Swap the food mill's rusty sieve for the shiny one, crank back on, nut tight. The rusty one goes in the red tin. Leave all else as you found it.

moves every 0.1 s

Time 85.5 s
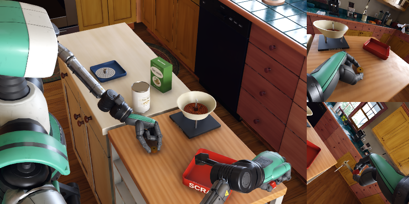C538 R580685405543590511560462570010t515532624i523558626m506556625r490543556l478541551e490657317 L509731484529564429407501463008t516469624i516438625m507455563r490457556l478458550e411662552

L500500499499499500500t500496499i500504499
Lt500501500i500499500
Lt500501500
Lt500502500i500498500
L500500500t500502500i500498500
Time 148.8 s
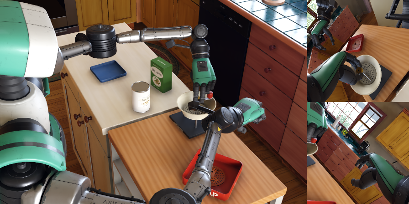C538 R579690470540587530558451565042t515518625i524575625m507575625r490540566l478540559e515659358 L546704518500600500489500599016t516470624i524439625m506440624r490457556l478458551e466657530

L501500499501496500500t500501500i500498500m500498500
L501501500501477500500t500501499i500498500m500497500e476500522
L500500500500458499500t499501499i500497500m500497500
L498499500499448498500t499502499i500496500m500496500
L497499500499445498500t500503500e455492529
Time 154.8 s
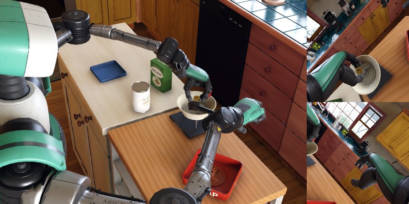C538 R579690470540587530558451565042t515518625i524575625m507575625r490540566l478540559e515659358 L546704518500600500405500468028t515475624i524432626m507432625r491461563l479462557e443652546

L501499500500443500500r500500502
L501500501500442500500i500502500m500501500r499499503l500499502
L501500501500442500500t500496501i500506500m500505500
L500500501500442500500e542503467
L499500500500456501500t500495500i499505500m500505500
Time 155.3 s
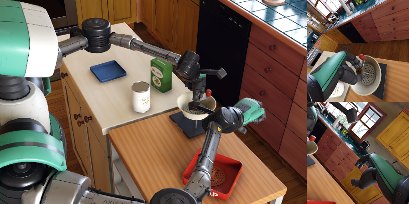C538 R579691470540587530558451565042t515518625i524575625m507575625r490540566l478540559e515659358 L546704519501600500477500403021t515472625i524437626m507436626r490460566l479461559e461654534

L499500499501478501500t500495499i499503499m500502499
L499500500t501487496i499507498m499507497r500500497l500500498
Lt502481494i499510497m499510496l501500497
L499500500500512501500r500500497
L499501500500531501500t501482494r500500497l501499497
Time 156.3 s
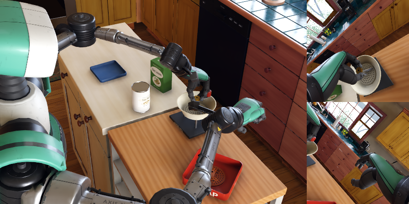C538 R579691470540587530558451565042t515518625i524575625m507575625r490540566l478540559e515659358 L546705518500600501410500456015t516469624i524440625m506438625r490459559l478460553e448654544

L499501500499549501500l500499498
L499501500499549500500m500506498r500499498e485500507
L500501500499548500500
L500501500500547500500t500488496r500499499l500499499
L500501500500546501500
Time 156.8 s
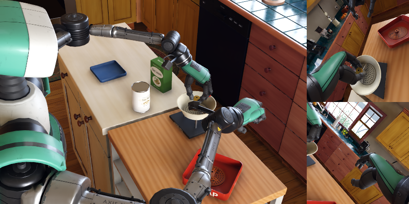C538 R579690470540587530558451565042t515518625i524575625m507575625r490540566l478540559e515659358 L546704518500600501408500540015t516469624i524440625m506438625r490458557l478458551e442655546

L501500500500538500500t500493498i499503499m500503499
L501500500499520500500t499499500i500501500m500501500l500501501
Lt498500500i500499500m500498500
Lt498501500i500498500m500497500
L500500500501492500500t498501500i500498500m500496500
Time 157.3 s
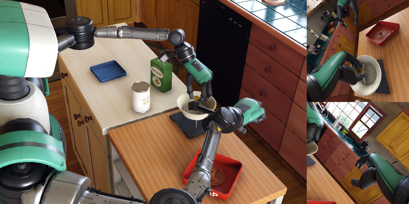C538 R579690470540587530558451565042t515518625i524575625m507575625r490540566l478540559e515659358 L546704518500600500421500561020t518472624i524438625m506437625r490458556l478459552e446657544

L500500500501475500500t498502500i500497500m500496500
L500499500500461499500t498504500i500495500m500495500r500501502l501500502
L499499499499456499500t498504500i500495500r500502506e490489505
L499498499499455499500t499502500l501501505
L500498499499453499500
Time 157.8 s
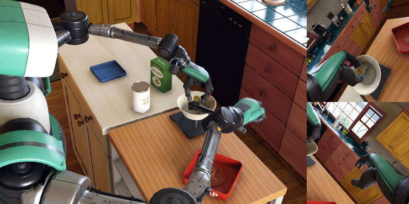C538 R579690470540587530558451565042t515518625i524575625m507575625r490540566l478540559e515659358 L546704518500600500400500495029t515476624i524432625m506431625r490460562l479460555e441653547

L500500499500451499500r500500502l500500503
L501499500500450500500r500500502l500500502e525497488
L501499501500449500500r500500502
L501499501500449500500m500499501r500500502
L500500501500449500500r500500502l500500501e537499474
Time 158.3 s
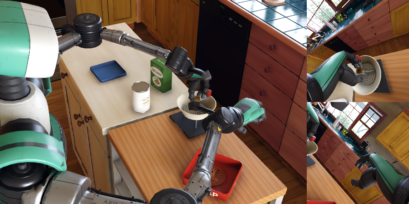C538 R579691470540587530558451565042t515518625i524575625m507575625r490540566l478540559e515659358 L546704519501600499442500419029t515476624i524432625m506431625r490460565l478460558e453653540

L500500501500450500500
L500499500500450500500t500497500i500502500m500503500l501501501
L499501500500449501500t500494500i500504500m500506500
L499501500500453501500e531498465
L499501499500470501500t500495500i500504500m500506500
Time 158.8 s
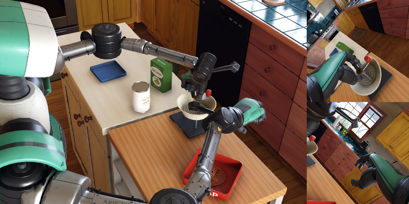C538 R580691470540587530558451565042t515518625i524575625m507575625r490540566l478540559e515659358 L546704519501600500523500403021t514472625i524435625m506437626r490460566l479461559e470654524

L499499500500488501500t500501500i500504501
Lt501499499i500499500m500502499
L499500500500504500500t502485495i499504498m499507496r500500499l500500499
L500501500500522500500t503472490i498510496m499512494r500500497l500500497e488494516
L500501500500542500500t504465485i498515494m499515492
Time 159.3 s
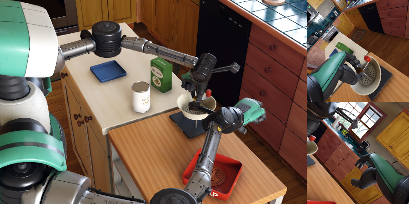C538 R580691470540587530558451565042t515518625i524575625m507575625r490540566l478540559e515659358 L546704518500600500508500400015t516469624i523438625m506439625r490460564l479461558e471652524

L499501500500552501500t503466485m500516493r500500497l501500497
L500501500500555501500i498515494m500515493r500500497l501499498
L501501499500555500500t499468486i497516494l501499498
L501502498500555500500t497469486m499512494r500500497l500500498
L501502498500555500500t495471488i497514495m499510495l500500498
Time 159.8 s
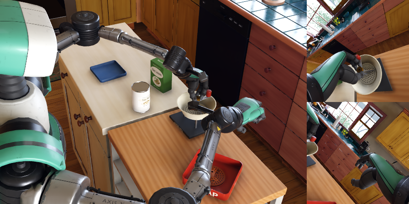C538 R579690470540587530558451565042t515518625i524575625m507575625r490540566l478540559e515659358 L545705519500600501422500437012t522467623i524438625m505442624r490460560l479460554e452651541

L501502498500552500500t493474489m500509496r500499497l500500498
L501502498500534500500t491477491i498513496m501508497l500499498
Lt490479491m501507497
L502502497499504500500t488480492i499513496m500506498r499499498l500499499
Lt487481492i499512496m500505498l500499499
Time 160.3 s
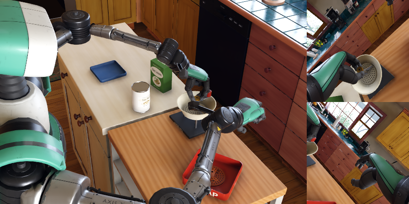C538 R579690470540587530558451565042t515518625i524575625m507575625r490540566l478540559e515659358 L545705519501600501404501472012t522467624i524438625m505443624r490459557l479459552e443652546

Lt486481492i499511496r499499499
L501502497t486482493m501504498r500498499
Li498510497
L501502497t487480492m501505497
L501502497500503500500
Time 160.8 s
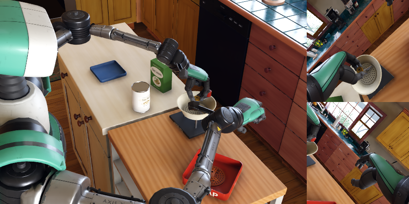C538 R579690470540587530558451565042t515518625i524575625m507575625r490540566l478540559e515659358 L545705519501600501404501472013t520467624i523438625m505442624r490457556l478459551e443652546

L501503497500518501500t487478491i499511496m501506497e496498502
L501503497500533501500t487477490i499513495m501507497
L501503498500541501500t487475489i498513495m501509496
L501504498500541501500
L501503497499527500500
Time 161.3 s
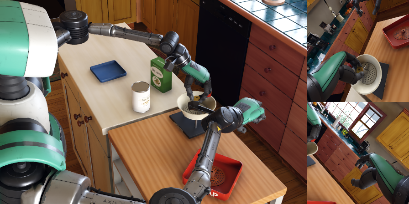C538 R579690470540586530558451565042t515518625i524575625m507575625r490540566l478540559e515659358 L546705519500600501404500527012t520467624i523438624m505442624r490457556l478459551e441653547

L500503497499512500500t487474488i498514495m501508497
Lm501507497
hold
hold
L500504497500519501500t486475489m501506498
L500505497501538501500
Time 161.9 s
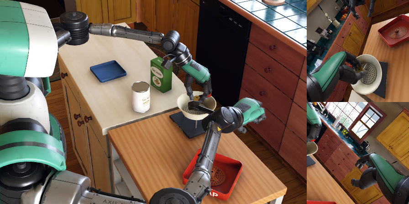C538 R579690470540586530558451565042t515518625i524575625m507575625r490540566l478540559e515659358 L546704519501600500408500539012t522467623i524437625m505443624r490457556l478459551e442654546

L500504496500537501500
L499504496499521501500t484477490i498514495m501503499
Li499514495m501501499
Lt482479491m501499500
L498504495t482480492i499514496
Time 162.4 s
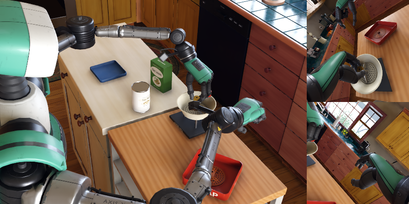C538 R579691470540587530558451565042t515518625i524575625m507575625r490540566l478540559e515659358 L546704520501600500425501566010t527465623i524436625m505445623r490457556l478459551e447656544

Lt482481492i498513496
hold
Lt482482493
hold
Lt494492498i500507498
L498504495500501501500t500500499i501500500m500499500
Lt499501500i500499500
Lt498502500i500498500m500497500
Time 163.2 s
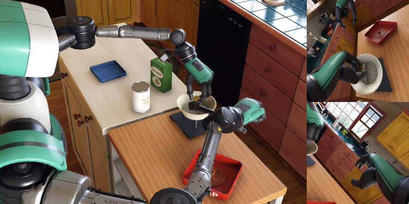C538 R580691470540587530558451565042t515518625i524575625m507575625r490540566l478540559e515659358 L546705519501600500425501566011t529466622i524435625m505446622r490457556l478459551e447656544

Lt497502501i499498500m500496501
Lt497503500i500497500m500495501
L497499495t492509501i500493500m501484503r500501504l500500502
L498493495t490511502i500495501m501480504l500501503
L498483495t489508501i500498500m502479504r500502507l501502506
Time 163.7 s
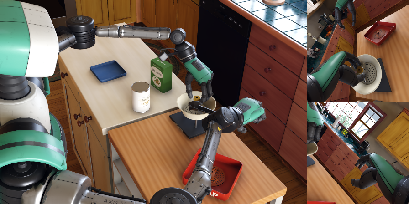C538 R579691470540587530558451565042t515518625i524575625m507575625r490540566l478540559e515659358 L546703519501600500425500567032t520476624i524428626m506430625r490458559l478459553e447656544

L499472498t494502501i500501500m501491502e499487501
L496469506501497498500t497504500i500497500m500496500r500499503l500500503
L491475515502492494500t499508500i500491500m500496500r500500502l500500502
L486483522502489490500i500492500r500500502l500500502
L483490524502488489500
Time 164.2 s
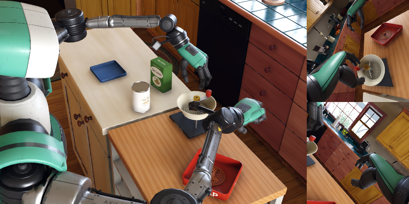C538 R580691470540587530558451565042t515518625i524575625m507575625r490540566l478540559e515659358 L542691525510599504419507558048t515484624i524421625m506421625r490459565l479460559e438652548

L483493524503488489500r500501501
L484494524503488489500r500501501
L484495524503488489500
L484495524503487489500
L484495524503487489500
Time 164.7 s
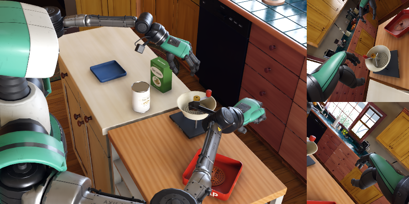C538 R579691470540587530558451565042t515518625i524575625m507575625r490540566l478540559e515659358 L534688538528595514410521538050t515485624i524421625m506421625r490460566l479460559e419652552

L484495524503488489500
L486496521502490490500
L490497516502492493500
L494498509501495496500
hold
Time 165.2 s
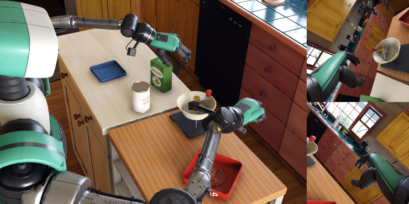C538 R579691470540587530558451565042t515518625i524575625m507575625r490540566l478540559e515659358 L529687547538590522409532526050t515485624i524421625m506421625r490460566l479460559e406652552

L500500500500499499500
hold
hold
hold
hold
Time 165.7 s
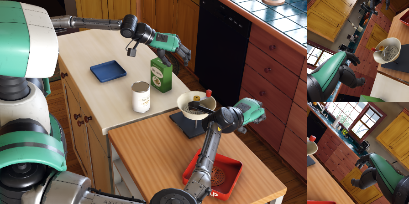C538 R579691470540587530558451565042t515518625i524575625m507575625r490540566l478540559e515659358 L529687547538590522409532525050t515485624i524421625m506421625r490460566l479460559e406652552

hold
hold
hold
hold
hold
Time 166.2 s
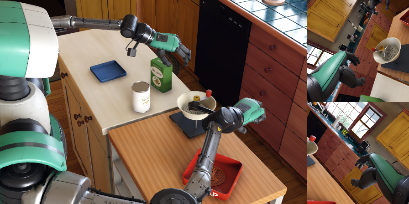C538 R579691470540587530558451565042t515518625i524575625m507575625r490540566l478540559e515659358 L529687547538590522409532525050t515485624i524421625m506421625r490460566l479460559e406652552

done
